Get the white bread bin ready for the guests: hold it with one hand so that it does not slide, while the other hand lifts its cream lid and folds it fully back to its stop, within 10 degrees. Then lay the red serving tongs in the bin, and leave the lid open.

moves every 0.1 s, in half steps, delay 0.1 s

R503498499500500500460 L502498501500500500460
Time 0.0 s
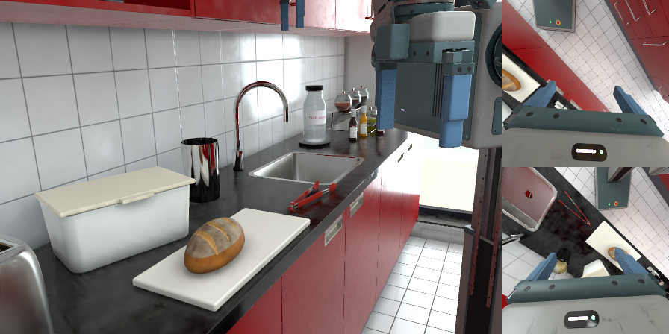C515 R526489563500600500526500403110e603433611 L542530368500600500525500403110e619426366

R497508496497502501460 L506502501503498502460
R491522491493506505460 L510510503509492505460
R478546481484510507460 L517520507518486508500
R470566472478514511460 L522528510525480512500
R463582464475516511460 L524532514532476513460
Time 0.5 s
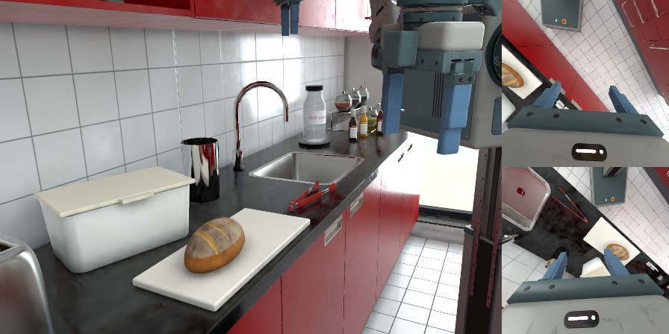C515 R524495561497600494522495403069e601436614 L544533369497600507531508405081e622430361

R458586461473518512460 L524534515535474515460
R457586458472518514464 L518534517536474513460
R456584455472518514500 L513536518536474513469
R457582453472518514500 L505536523535474510500
R455580452472518514500 L497536526535474510500
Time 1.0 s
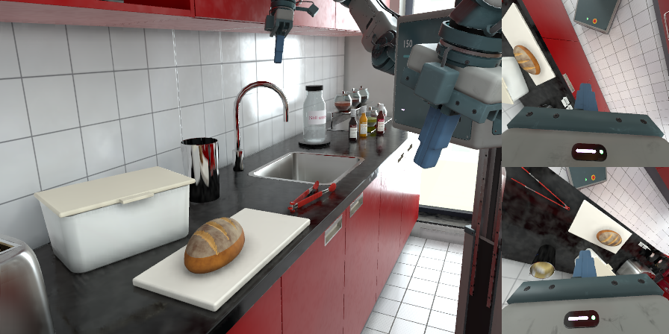C515 R515512553487596477511478403000e586457630 L547540372484594529545533417000e640460337

R458574456474516513500 L489534528532476509500
R464566462478514511500 L485530526528478507500
R468558466479514509500 L483528527525480505500e496698482
R467558468479514509500e456608517 L475528529528480504500e485716494
R466562467478516511500e455630516 L464532535529480505500
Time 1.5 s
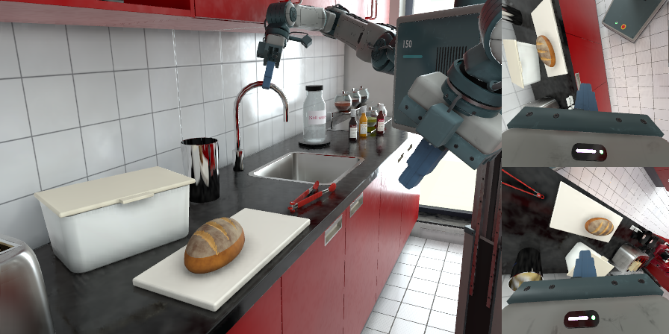C515 R506528543476589461502461408000e572481638 L545547378472584546556554436000e647503326

R464566466478516511500e455668512 L453532540531478501500
R464568466476518510500e462672499 L442534548532476500500
R466564467475518511500e478612495 L430532553531476497500
R468562471475518511500e496560495 L423532556532476495500
R474560469475516511500e500594491 L416530561533476493500e384680610
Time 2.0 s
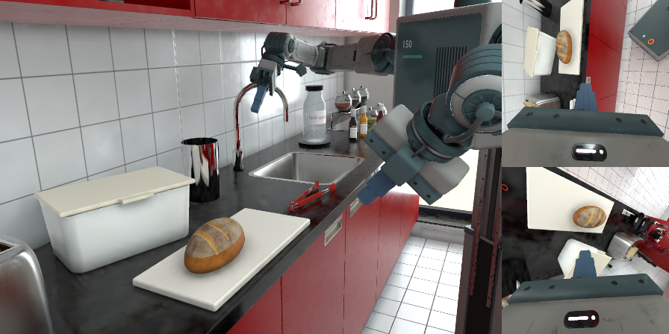C515 R496545535462578449494443418000e563513640 L532556388461570560565567464000e635551333

R475558468475516511500 L409528566534476492500
R475556466474518513500 L400524573534476492500
R475560468474520513500 L394526576534476489500
R476554469474520513500 L391524577534476489500
R480548466475520511500 L392522575532478488500
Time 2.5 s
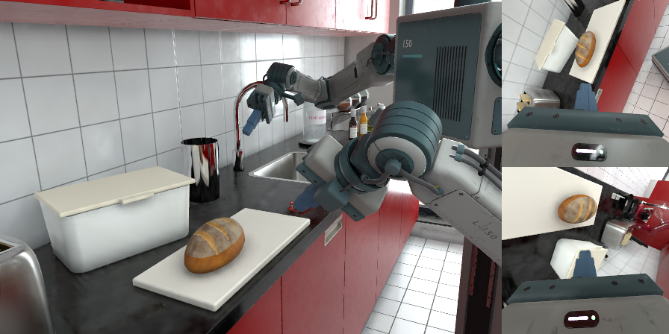C515 R490558527448563442490428432000e565543634 L510562402454556569574567494000e609586360

R483544465475520511500 L393522573530478487500
R484540464476520510500 L394520572530478487500
R481538464478522511500 L394522572528478486500
R478534465479522509500 L394522572528478486500
R475532466480524507500 L392524571527478485500
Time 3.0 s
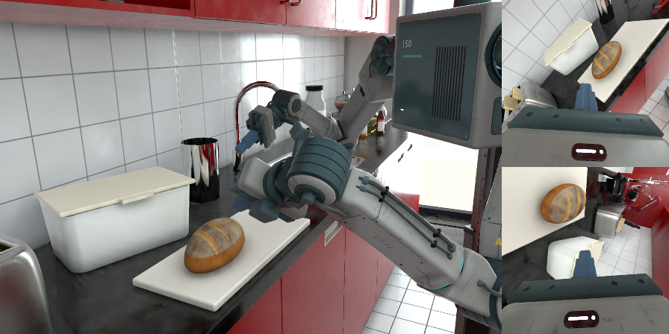C515 R485568520435547441487416448000e575578615 L486568419448545573579557522000e587597391

R471530466483524506500 L392524571526478487500
R466526463484526505500 L394524572524478486500
R461524460484528505500 L394524572524478486500
R454522456483528502500 L395524570525478484500
R444520453483530502500 L395524570525478484500
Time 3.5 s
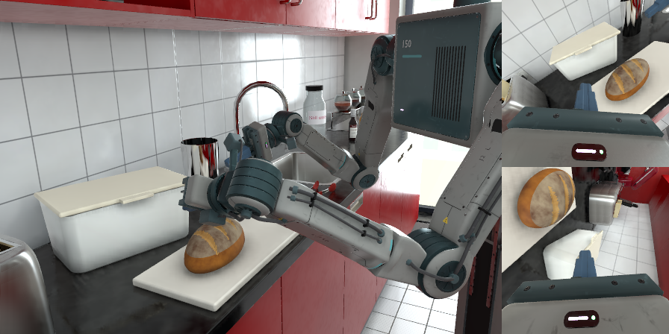C515 R477575512422536449481409463000e584602583 L461573436441537572580541544000e572596414

R432518449484530500500 L395522570524478486500
R424518447482530499500 L394522572524478486500
R421518445485530498500 L396522573524476486500
R418522446486528497500 L396522573525476484500
R419528448489528496500 L398522574525476484500
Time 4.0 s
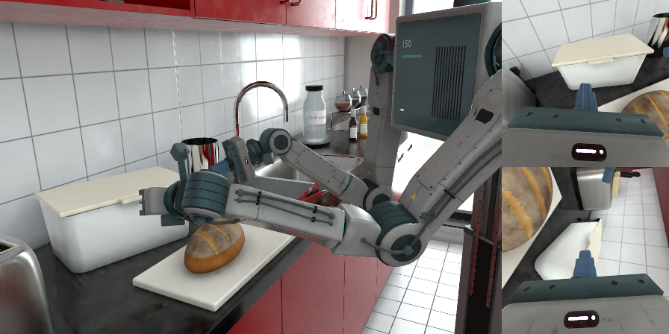C515 R461580501412531464475405480000e584611544 L437579453434531569575521562000e560588430

R420534454490526494500 L398520572525476484500
R434534463491522495500 L412518563521478487500
R449530472493518496500 L432514549516480488500
R472520484 L459508528509486491500
R488508493
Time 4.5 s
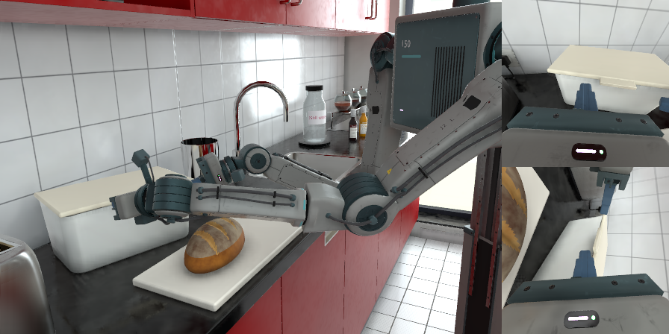C515 R445587492408533477469405492000e576608523 L418583468428528563566501575000e549576438

hold
hold
hold
hold
hold
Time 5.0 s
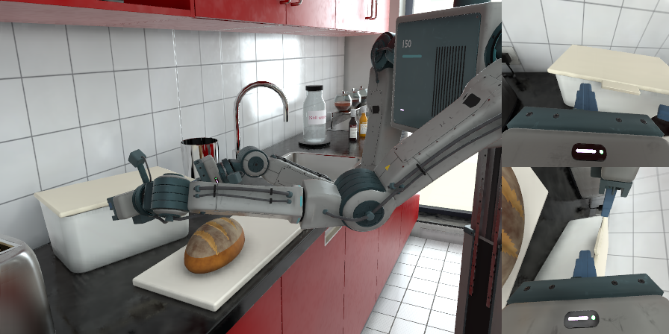C515 R444588491408532477468405492000e575607521 L416583469427528562565500576000e547574439

R504496500
L504494497
hold
hold
hold
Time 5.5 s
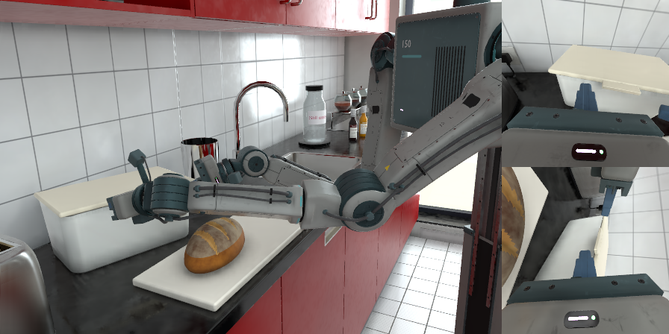C515 R444588491408532477468405492000e576608521 L416583468427528562565500576000e547574438

R481508497 L494514506
R461518492500502500500 L486530513
R445526488 L480542516502500501500
R442526486 L476544519
R449518488 L476528519
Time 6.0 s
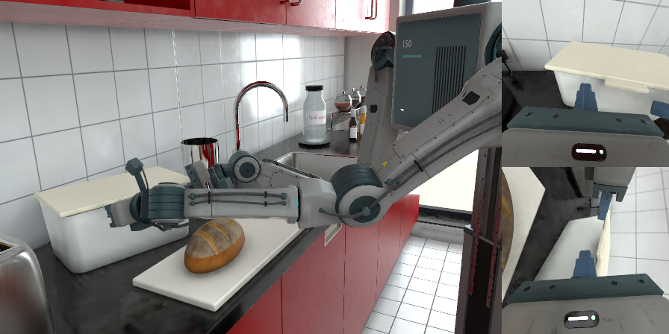C515 R439591490408532478468405493000e571607522 L414588470427528562565500576000e545572438

R460504489 L477512521
R473496492 L482498520
R482490495 L490494515
R490492497 L496494507
hold
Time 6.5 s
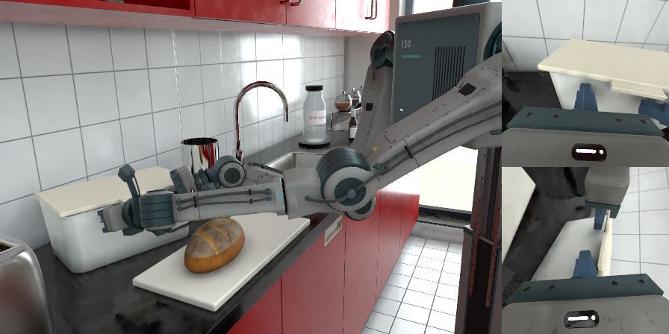C515 R429593488408532478468405493000e564604521 L408592475427527562565500576000e539563437

R501496498
R503496499
hold
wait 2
L507496499
L509494500
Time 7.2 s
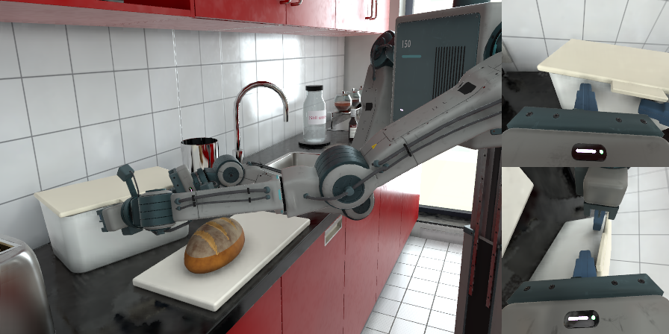C515 R429593488408533478468405493000e563604521 L408592475427527562565500576000e538562437

R504496497
hold
L504496500
hold
hold
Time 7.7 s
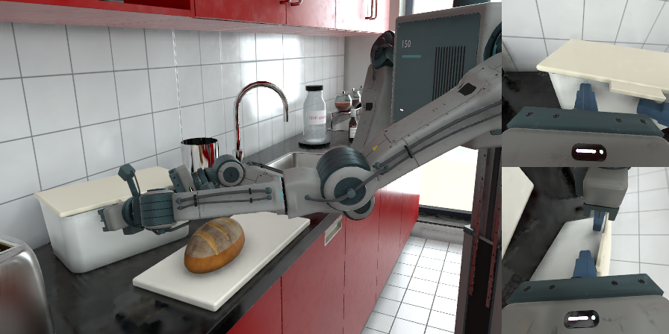C515 R429592488408533478468405493000e563604521 L408592475427527562565500576000e539563437

R502472501 L503496499499502502500
R502448501 L501496498
R501430503
R501434503 L504492497
R500452500 L509474496
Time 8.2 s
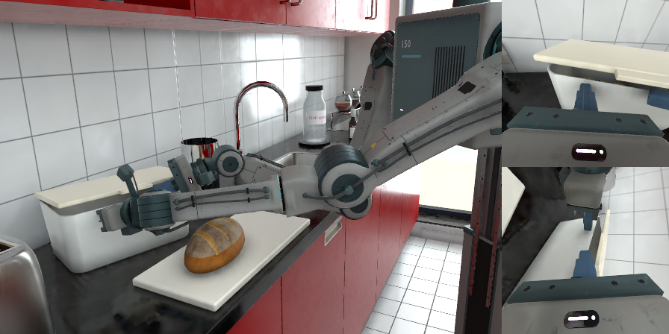C515 R429585488408533478468405493000e561603520 L408592475427527563565500576000e538561437

R502472501 L513456493
L512450495
R503492499 L507456499
L489472517
R503494499 L472486530
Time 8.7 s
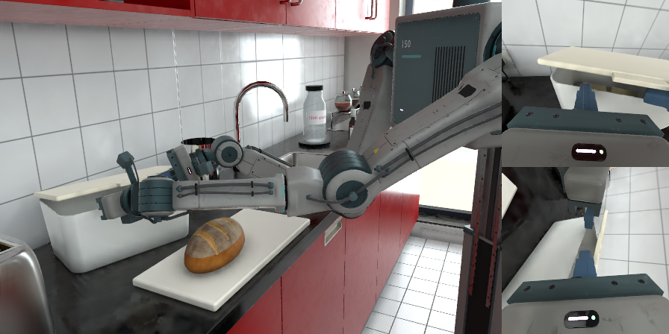C515 R429580488408533478468405493000e558602520 L409584474427527563565500576000e540564438

L473504528
R502492501 L488518514
R498476503502504501500 L502518501
R496452507502510501500
R490430515501514498500
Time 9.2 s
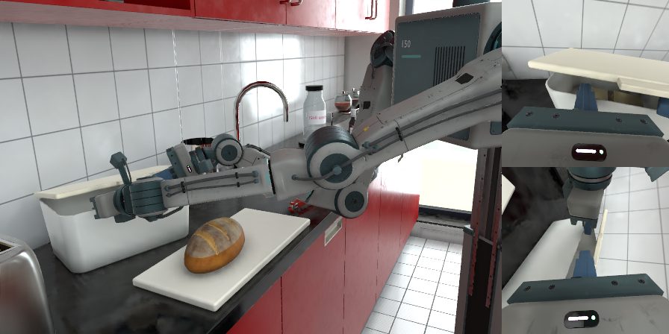C515 R428578489408532479468405493000e558602520 L404586479427527563565500576000e533552437

R486420522501518498500
R475412532501522498500
R471408541500524500500
R462406552500526500500
R454408562500528500500
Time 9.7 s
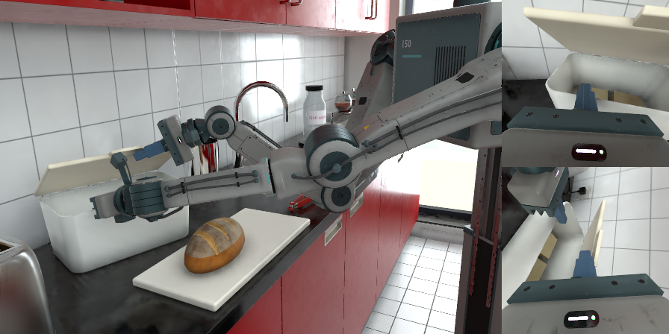C515 R424560495406533494467406497000e548596516 L404586479427527563565501576000e533551437

R448414574500530500500
R442416580500530500500
R438426582500530500500
R437436584500530500500
R437450584500528500500
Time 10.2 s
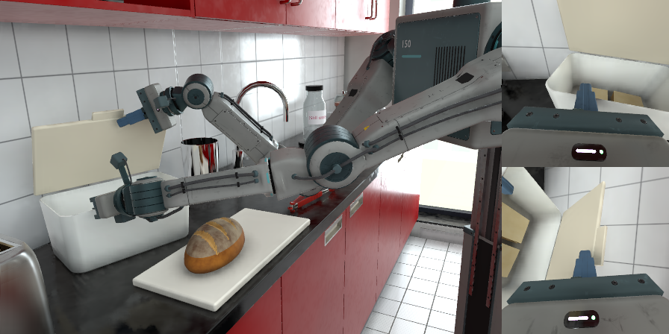C515 R411543512407534514467406505000e530585520 L404586479427527563565500576000e533552437

R438460582500526500500
R441472577500522500500
R449482568500518500500
R459490553
R470494538
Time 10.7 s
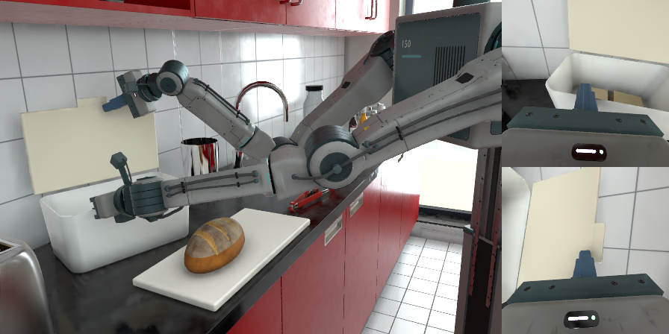C515 R398536529411534530467406511000e517574528 L404586479427527563565500576000e533552437

R479496525500502500500
R487498516
R493498508
hold
hold
